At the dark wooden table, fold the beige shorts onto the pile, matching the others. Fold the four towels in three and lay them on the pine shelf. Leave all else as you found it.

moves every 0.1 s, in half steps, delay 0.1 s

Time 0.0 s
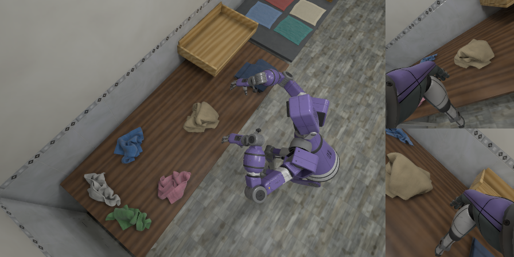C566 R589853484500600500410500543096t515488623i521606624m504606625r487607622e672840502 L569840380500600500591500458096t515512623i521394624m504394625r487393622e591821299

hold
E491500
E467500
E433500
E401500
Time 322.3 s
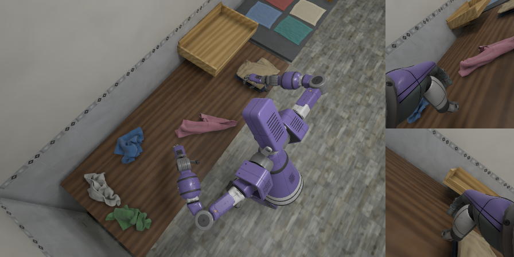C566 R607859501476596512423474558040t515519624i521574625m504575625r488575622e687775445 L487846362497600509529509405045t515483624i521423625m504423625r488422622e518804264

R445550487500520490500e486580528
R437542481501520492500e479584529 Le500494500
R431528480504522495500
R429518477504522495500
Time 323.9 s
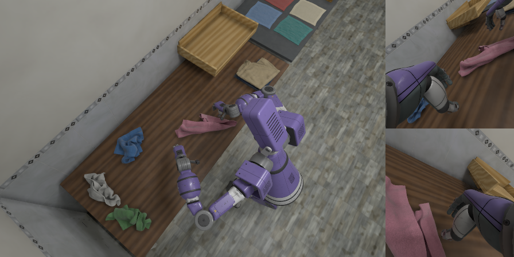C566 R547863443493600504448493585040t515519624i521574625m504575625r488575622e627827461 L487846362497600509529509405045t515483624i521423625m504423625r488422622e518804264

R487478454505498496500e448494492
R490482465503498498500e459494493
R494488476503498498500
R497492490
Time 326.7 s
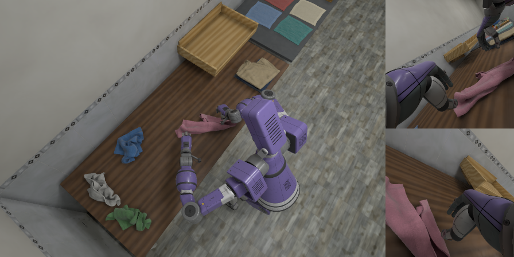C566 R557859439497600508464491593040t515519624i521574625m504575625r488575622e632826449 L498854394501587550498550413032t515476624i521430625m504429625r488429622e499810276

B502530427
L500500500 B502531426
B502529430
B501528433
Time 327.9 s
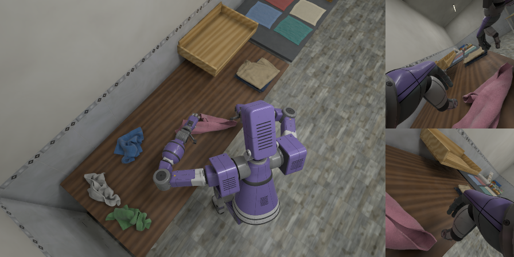C566 R583859441500600509504491600040t515519624i521574625m504575625r488575622e657826420 L512854422521587545463550421032t515476624i521430625m504429625r488429622e465810315

hold
R500504500t500501500r500499500 L499504502
R503520499500504500500t500505500i500496500m500495500r500495500 L506522513508502496500
R504536499500508500500 L513540523513502494500
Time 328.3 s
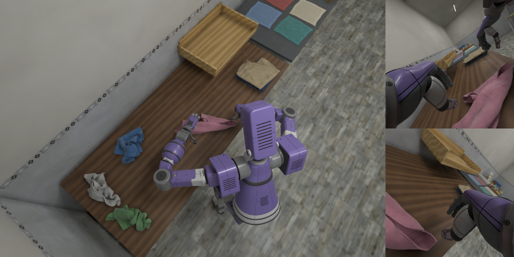C566 R584860441500600509504491600040t515519624i521574625m504575625r488574622e657826420 L512855423521586546463551422032t515476624i521430625m504429625r488429622e465810315

R503536499500506500500t500505500i500496500m500495500r500495500 L512540523512502496500
R501526498500504500500t500502500i500499500m500499500 L511530518508502494500e499502529
R503522499500504500500t501509498i500495499m500498499 L507524517508502496500e495486534
R503524499500506500500t500501500i500500501m500499500 L505526516509502497500e500494534
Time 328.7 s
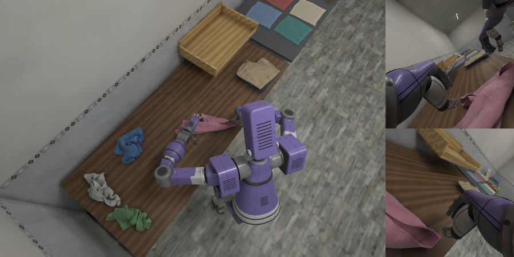C566 R584867441501600509509491599028t515526624i521569625m504569625r488569622e657830418 L515863428526581553465559427032t515476624i521430625m504429625r488429622e466814322

R503534499500508500500t501507499i500496500m500497500 L510538520512502496500e503512535
R502540501500508500500t500497501i500500501m500499501 L513546525513504494500
R504544499500508500500 L513550530513504492500
R504544499500508500500i500501500 L515548530513504492500
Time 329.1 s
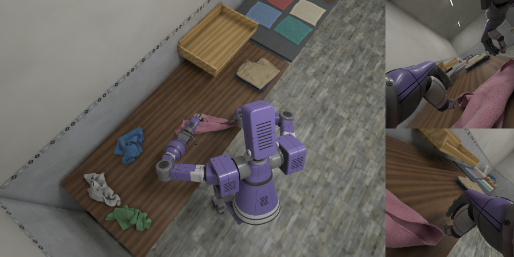C566 R585874441502600509514491599023t515529624i521567626m504567625r488569622e656833417 L517871433531575559465566433032t515476624i521430625m504429625r488429622e467816328

R503536499e500510494 L516538528509502497500
R501528498 L515528526
R500524500 L513520525500498500500
R500526500 L511518525
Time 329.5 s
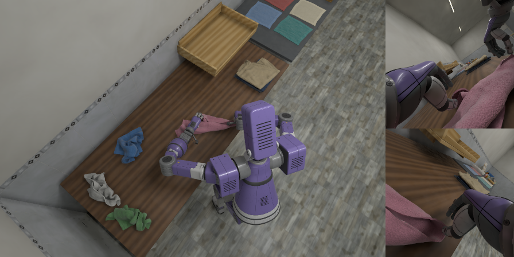C566 R585883440502600509517491598026t515526624i521568625m504568626r488569622e656837415 L521879440533571562467571438032t515476624i521430625m504429625r488429622e471824338

R500524500 L511512525
R500520500 L512506523
R501520498 L513504523
R500518500 L512504523
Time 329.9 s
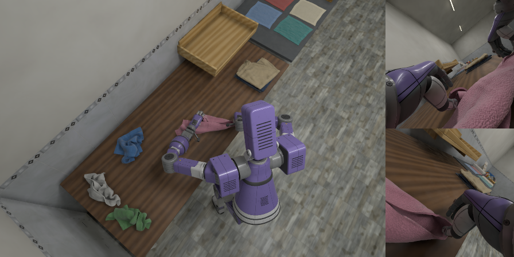C566 R585888440502600509517491598026t515526624i521568625m504568626r488569622e656839414 L524881445533571562467571437032t515476624i521430625m504429625r488429622e473827343

R500512500
R500504500 L501500504
hold
hold
Rt500503500i500497500m500497500r500497500 Lt500498500i500502500m500503500r500503500
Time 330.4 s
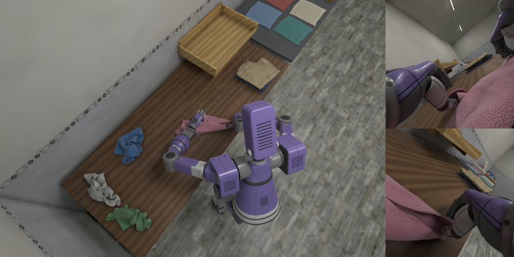C566 R585889440502600509517491598026t515526624i521568625m504568626r488569622e656839413 L525881447533571562467571437032t515476624i521430625m504429625r488429622e474827345

Rt500505500i500495500m500494500r500495500 Lt500496500i500504500m500505500r500506500
Ri500495500r500495500 Lt500496500m500505500
Rt500504500i500495500m500494500r500495500 Lt500496500i500504500m500505500r500506500
Rt500504500i500495500m500494500r500495500 Lt500497500i500504500m500505500r500506500
Rt500504500i500495500m500494500r500495500 Lt500497500i500504500m500505500r500506500
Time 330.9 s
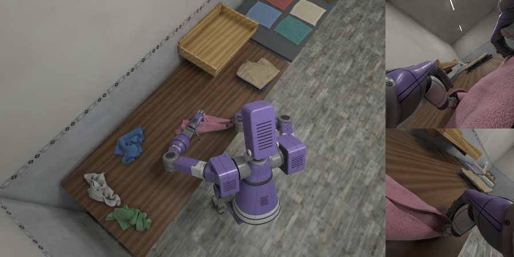C566 R585889440502600509517491598016t515531624i521562625m504561626r488563622e656839413 L525881447533571562467571437023t515472624i521434625m504435625r488435622e474827345

Rt500504500i500494500m500494500r500495500 Lt500497500i500504500m500505500r500506500
Rt499504500i500494500m500494500r500495500 Lt500496500i500504500m500505500r500506500
Rt499504500i500494500m500494500r500495500 Lt500496500i500504500m500505500r500506500
Rt500505500i500494499m500494499r500494500 Lt500496500i500504500m500505500r500506500
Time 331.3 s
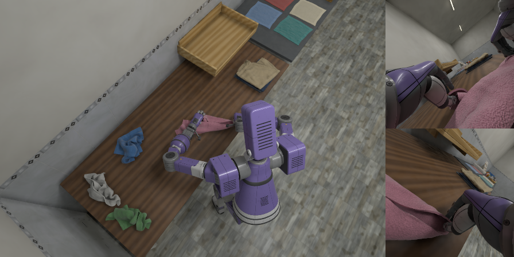C566 R585889440502600509517491598004t515536624i521555626m504554626r488557622e656839413 L525881447533571562467571437013t515469624i521439625m504441625r488443622e474827345

Rt500505500i500493499m500494499r500494500 Lt500496500i500504500m500505500r500506499
Rt500507499r500494500 Lt500496500i500504500m500506500r500506499
Rt500510497i499494498m501495498r500495500 Lt500496500i500504500m500506500r500505500
Rt502523492i498487495m501491496 Lt500496500i500505500m500506499
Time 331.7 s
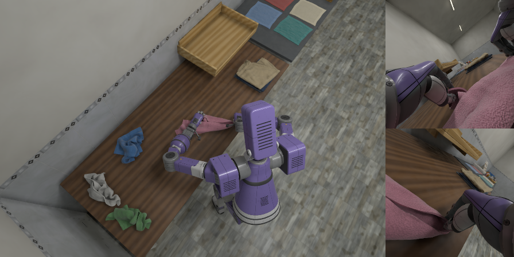C566 R585889440502600509517491598001t515536626i522552626m503551627r487550622e656839413 L525881447533571562467571437003t515464624i521444625m504447626r488450621e474827345

Rt503533485i498480491m502488493 Lt500494500i500505500m500505499
Rt504535483i498479490m501487493 Lt500493500i500506500
Lt500497499i500507498
Lt501488496i499507497m501506497
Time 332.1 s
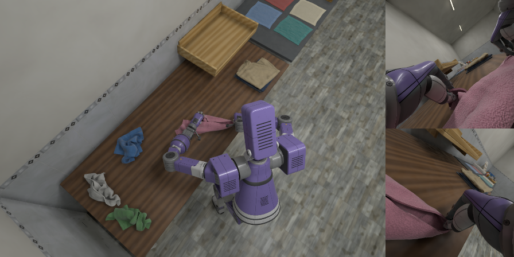C566 R585889440502600509517491598000t517538625i521551626m509551627r487547622e656839413 L525881447533571562467571437001t515464626i522446627m503449627r488453622e474827345

Lt502476491i498513495m501510495
Lt504464484i498517492m502512493
Lt505461482i498518491m502513493
L502500501t505462483
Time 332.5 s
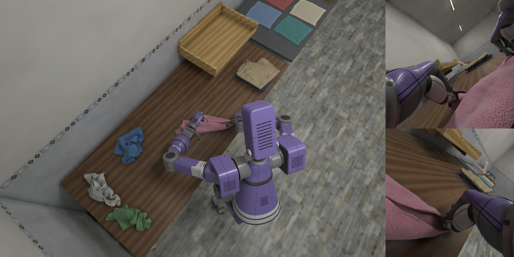C566 R585889440502600509517491598000t517538625i522551626m509551627r487547622e656839413 L525881447533571562467571437000t514464626i520450625m504450627r488453622e474827345

hold
hold
L502502501
hold
